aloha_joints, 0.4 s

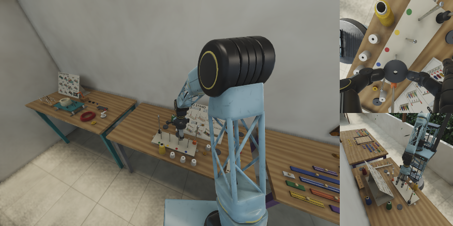R joints -21 24 -6 117 4 39 3, 607 154 138, 0 0 -100, 99 16 0, 44, tips 0 -37 159, 30 110 168, 0 31 160, -30 110 168. Torso joints 487. Base. Camera 25 207 827, 77 3 -64, 3 -100 0
[-0.362, 0.419, -0.105, 2.038, 0.067, 0.686, 0.055, 0.29, 0.000, -0.037, 0.159, 0.030, 0.110, 0.168, 0.000, 0.031, 0.160, -0.030, 0.110, 0.168, 0.487, 0.000, 0.000, 0.000]

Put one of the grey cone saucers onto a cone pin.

[-0.361, 0.436, -0.101, 2.043, 0.071, 0.665, 0.054, 0.19, 0.000, -0.035, 0.158, 0.030, 0.110, 0.168, 0.000, 0.028, 0.159, -0.030, 0.110, 0.167, 0.487, 0.000, 0.000, 0.000]
